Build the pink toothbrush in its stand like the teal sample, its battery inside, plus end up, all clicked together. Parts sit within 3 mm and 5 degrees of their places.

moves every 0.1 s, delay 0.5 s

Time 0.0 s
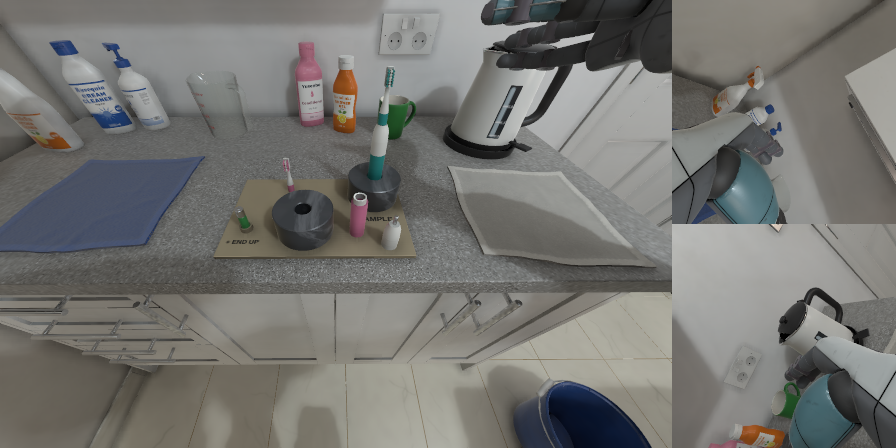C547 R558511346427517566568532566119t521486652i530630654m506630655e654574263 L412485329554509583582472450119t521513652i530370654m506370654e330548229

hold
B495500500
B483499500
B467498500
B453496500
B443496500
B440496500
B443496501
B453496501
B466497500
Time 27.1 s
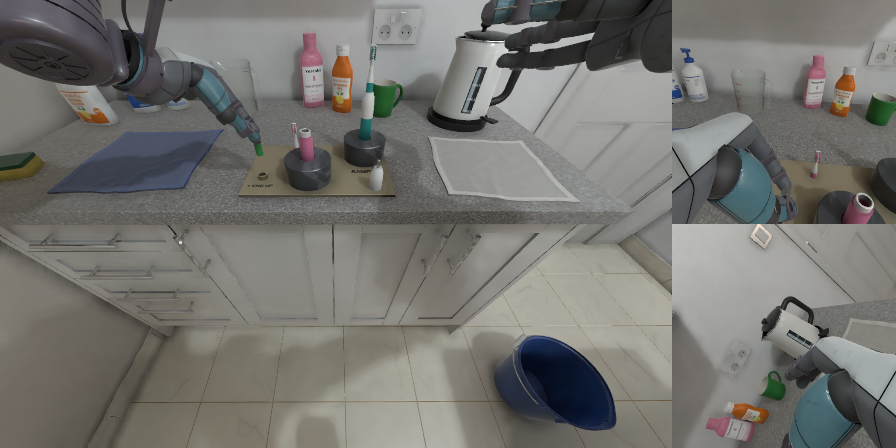C547 R558511346427517566568532566119t521486652i530630654m506630655e654574263 L462546356551584519535500406000t521457653i524428655m509445579e352476254

L528500501
L517511500500500498500
L508515500
L502513500
L500508500
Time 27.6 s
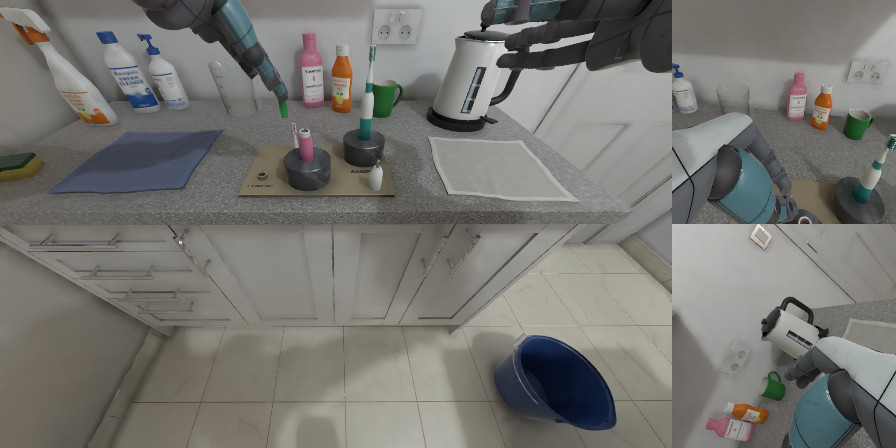C547 R558511346427517566568532566119t521486652i530630654m506630655e654574264 L479529356553583518535498406000t521457653i524428655m509445578e365461256

Lt502489497
hold
hold
hold
L499501500
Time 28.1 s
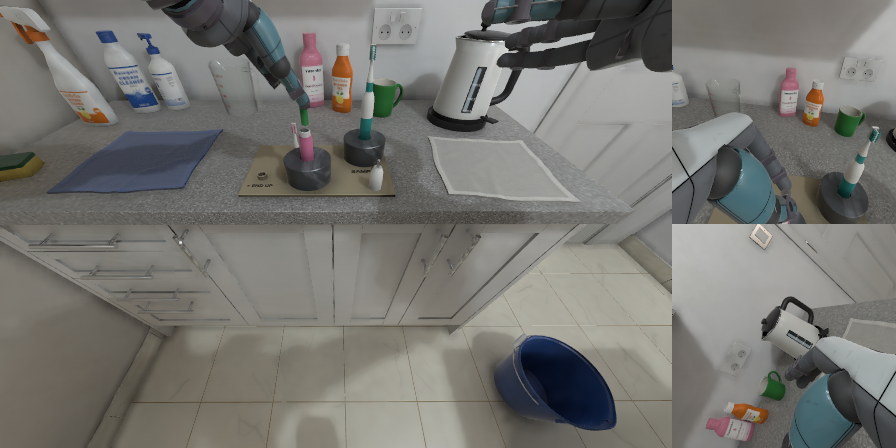C547 R558511346427517566568532566119t521486652i530630654m506630655e654574263 L486534356554582517535497406000t521457653i524428655m509445579e371458262

L498502500
L498504500
L499504500
L500504500
L500504500
L500504500
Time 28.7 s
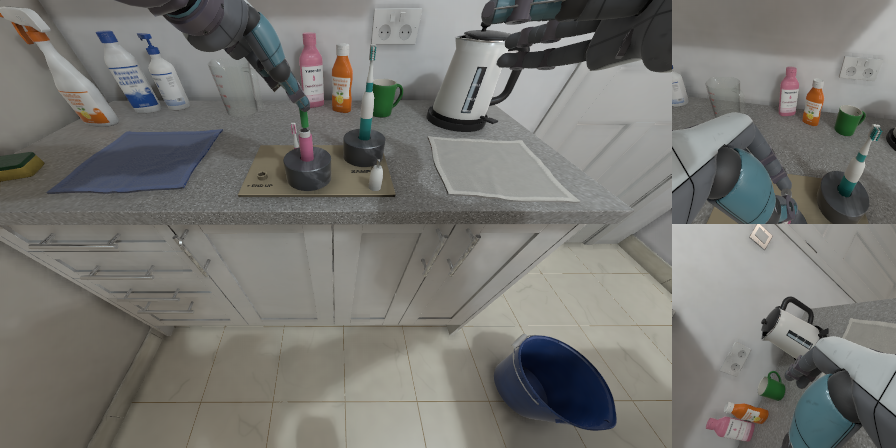C547 R558511346427517566568532566119t521486652i530630654m506630655e654574263 L486534356554582518535497406000t521457653i524428655m509445579e371459262

L500504500
L500503500
hold
hold
hold
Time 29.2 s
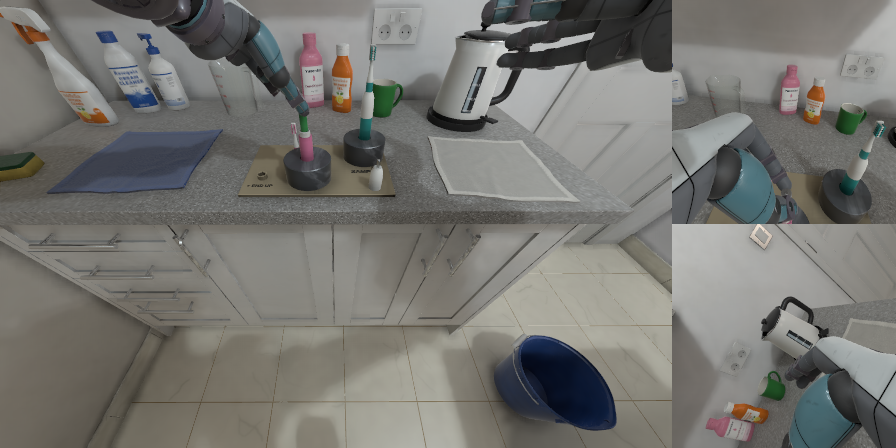C547 R558511346427517566568532566119t521486652i530630654m506630655e654574263 L485536356554582518535497406000t521457653i524428655m509445579e370459263

L500504500499500501500
L501508500
L502511500499500502500e501504508
L501512500500500502500e499509511
L501512500500500502500e496512511
L500511500e496512510
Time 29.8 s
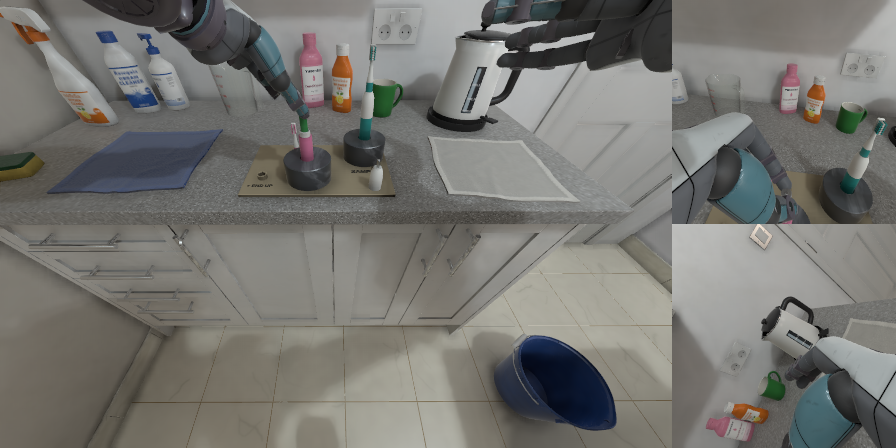C547 R558511346427517566568532566119t521486652i530630654m506630655e654574264 L485537356554582517535497406000t521457653i524428655m509445578e370460264

L500508500e497509507
L500505501t503490497
L500503500
hold
hold
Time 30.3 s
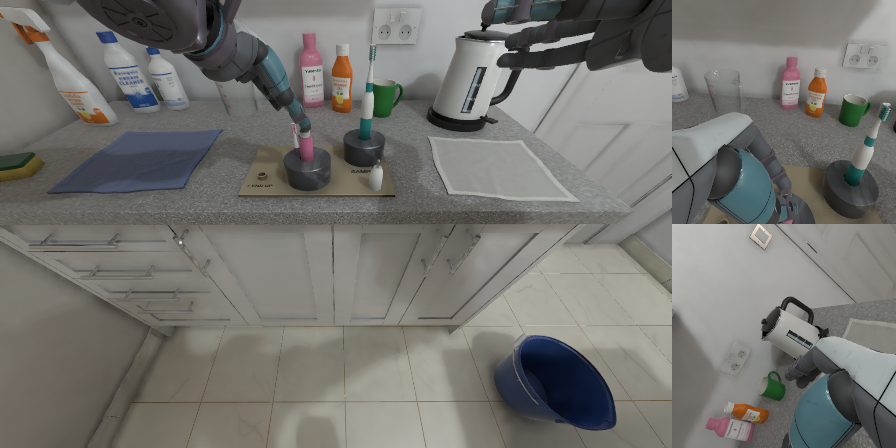C547 R558511346427517566568532566119t521486652i530630654m506630655e654574263 L486543356552584517535497406000t521457653i524428655m509445578e371462268

hold
Lt501495499i501505499
Lt499500500i500500501
Lt500501500i500499500
hold
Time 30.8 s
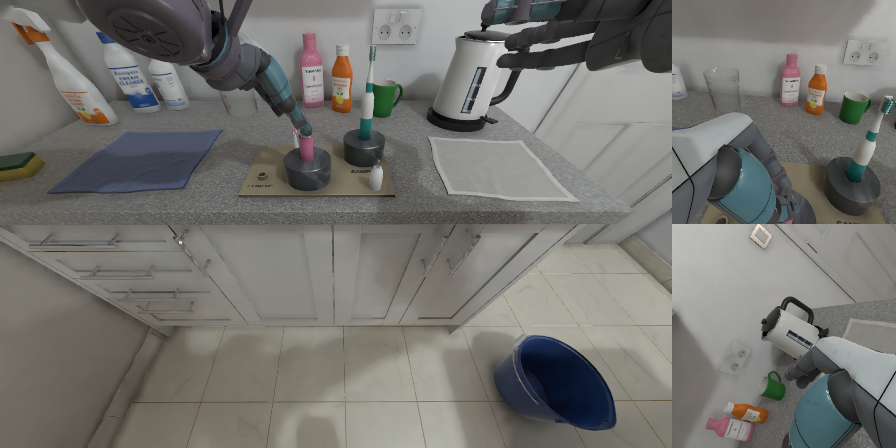C547 R558511346427517566568532566119t521486652i530630654m506630655e654574263 L486545356552584517535497406000t522457653i524428655m509445579e370465270

Lt501501500i500499499
hold
Lt500505499i499495499m500500501
Lt500508499i499492499m500500502
Lt499510500i498490500m500501509
Lt499510500i498490500m500501506
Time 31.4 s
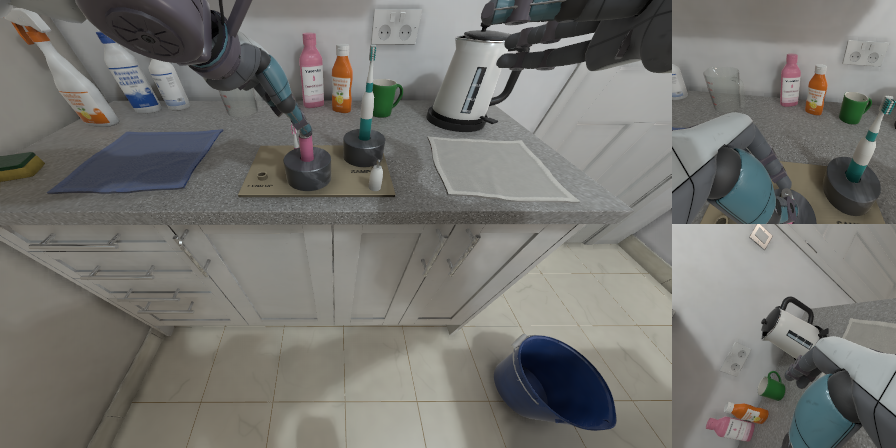C547 R558511346427517566568532566119t521486652i530630654m506630655e654574263 L486545356552584517535497406003t522459654i524426656m509445578e370465270

Lt499506500m500503506
Lm500500507
hold
hold
Lm500499502
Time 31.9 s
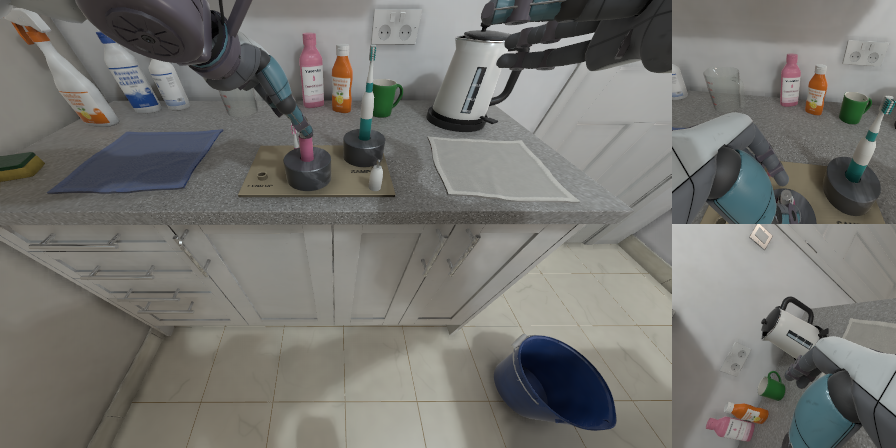C547 R558511346427517566568532566119t521486652i530630654m506630655e654574263 L486545356552584517535497406016t522468653i523417655m509446584e370465270

hold
hold
hold
L498498499
L495493498
L492485496500501499500
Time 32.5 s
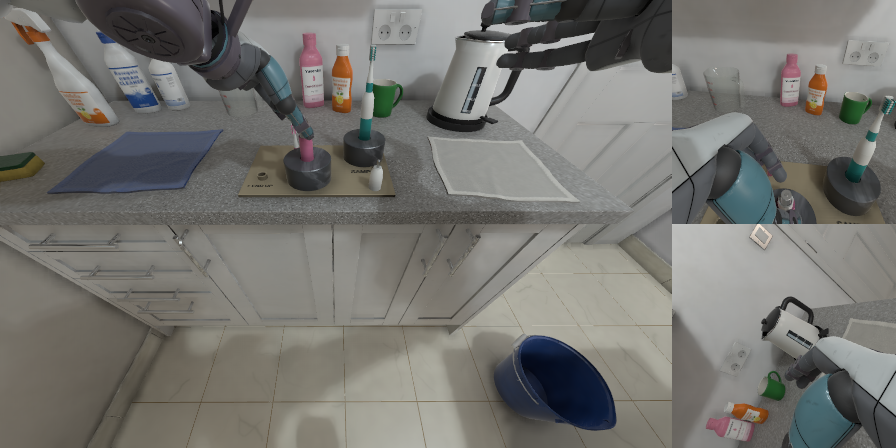C547 R558511346427517566568532566119t521486652i530630654m506630655e654574263 L486545356552584517535497406023t521472653i522412655m509446593e370465270

L490477494501503498500
L501478490502505497500
L523487486503507496500
L543502485502508495500
L552514487502508495500
L549522489502507495500
L541525490502506495500e516515537
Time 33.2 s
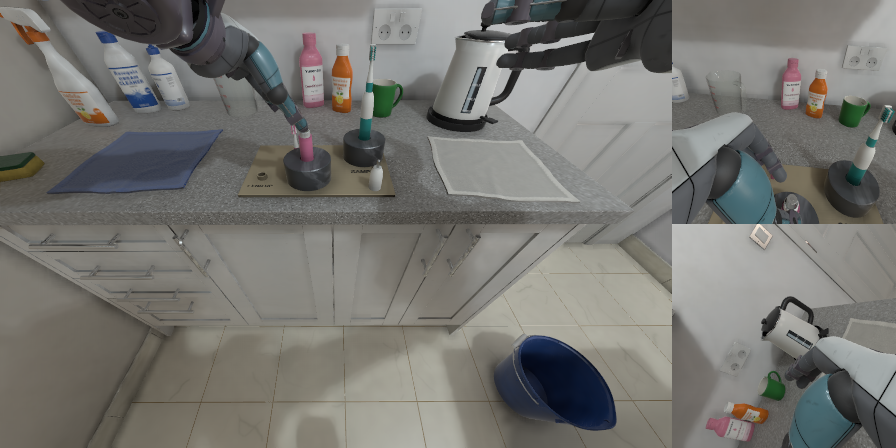C547 R558511346427517566567532566119t521486652i530630654m506630655e654574263 L483540355553583516533497406023t521472653i522412655m509446593e366465265

L530527493502505495500e505531538
L520526497501505496500e499536533
L512522500501503497500e498527523
L506515500e499515513
L503509499500501498500e500508506
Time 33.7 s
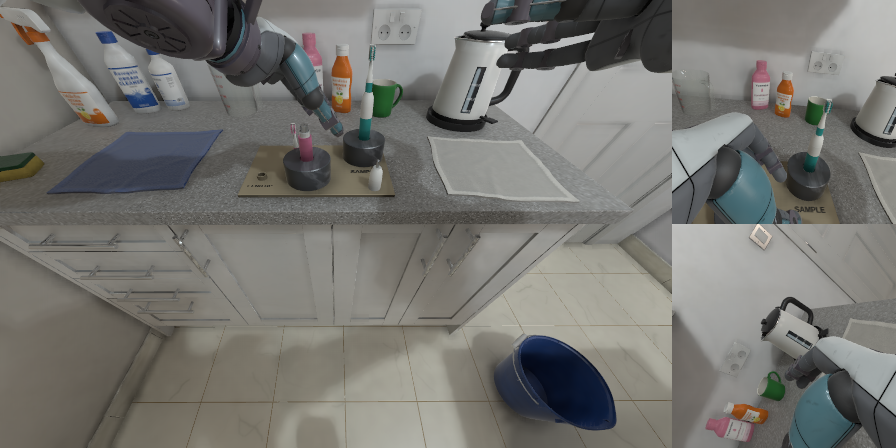C547 R558511346427517566568532566119t521486652i530630654m506630655e654574263 L502541348561579512521499402023t521472653i522412655m509446593e373464273

L501504499500501499500e498504502
hold
hold
hold
L505503501e503504506
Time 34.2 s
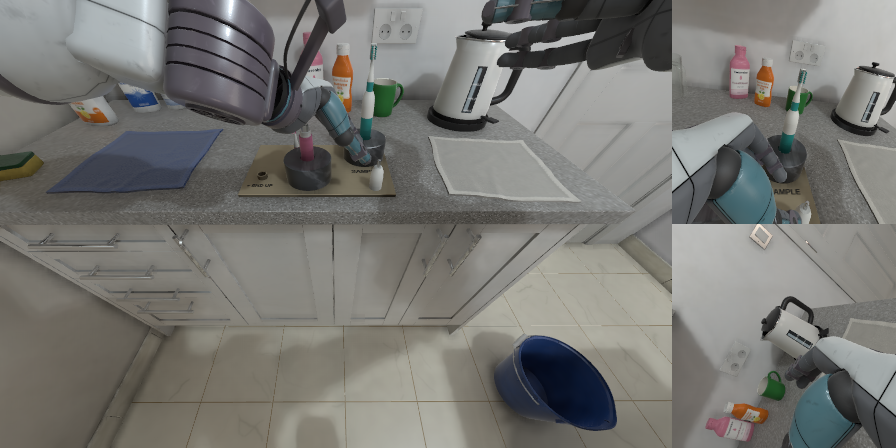C547 R558511346427517566568532566119t521486652i530630654m506630655e654574263 L512552346565575510515500401023t521472653i522412655m509446593e375476286

L510506501e506510513
L514512502e508520521
L516516503e508527525
L514519503e508532525
L511519502e506527520
